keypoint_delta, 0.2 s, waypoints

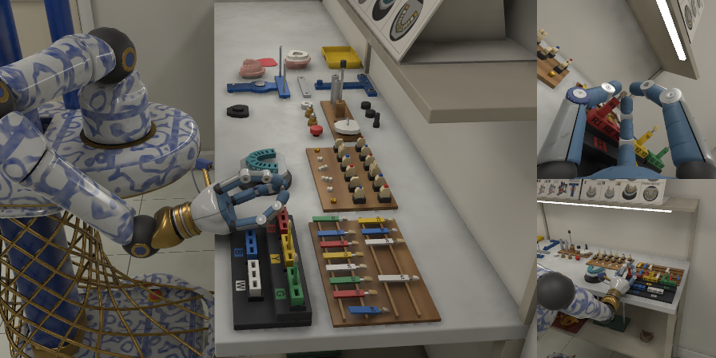R 18 501 803, 93 -37 4, -11 -37 -92, 14, tips 0 -16 147, 11 7 146, -13 8 147. Base. Camera 596, 0 52 86, 100 0 0

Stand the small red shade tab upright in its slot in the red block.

R489471496506523508509519500t500500500i501501501m500500500 B500500500
